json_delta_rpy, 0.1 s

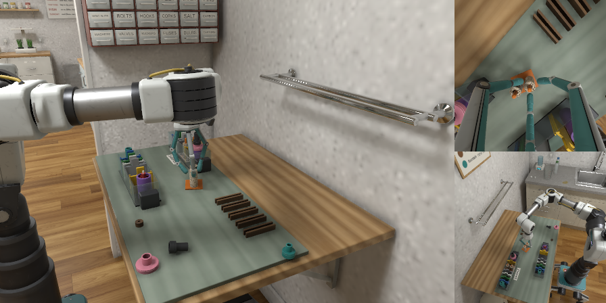R 533 -17 854, 6 -6 -100, -96 -26 -4, 36, tips 0 -24 199, 21 12 200, -21 12 199. Base. Camera 186 -972 1332, 41 83 -38, 90 -44 0

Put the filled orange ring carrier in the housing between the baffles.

{"arm": {"position": {"x": -0.2, "y": -0.1, "z": 7.6}, "index": {"index_x": -1.0, "index_y": -0.6, "index_z": 0.0}}}
